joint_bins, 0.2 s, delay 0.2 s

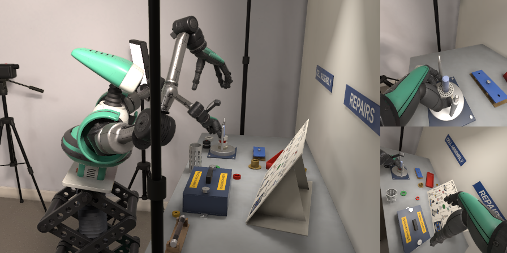R joints 127 50 -48 90 -85 115 -159, 434 -244 423, 0 -1 -100, 91 42 0, 96, tips 15 -12 123, 21 106 124, 4 106 125, -13 107 122, -28 104 102. L joints 126 53 -114 119 52 -90 153, 580 238 87, 54 -14 -83, -25 -97 0, 26, tips 15 -18 124, 15 -74 125, 6 -45 64, -10 -41 58, -22 -41 52. Torso joints 172. Base. Camera 253 -1455 629, 9 96 -28, 100 -9 1

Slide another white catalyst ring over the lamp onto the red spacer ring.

128 128 128 129 128 128 128 255 128 128 128 128 128 128 128 128 128 128 128 128 128 128 128 135 134 123 136 129 129 127 80 128 129 128 128 127 128 128 128 128 128 128 128 128 128 128 128 128 128 128
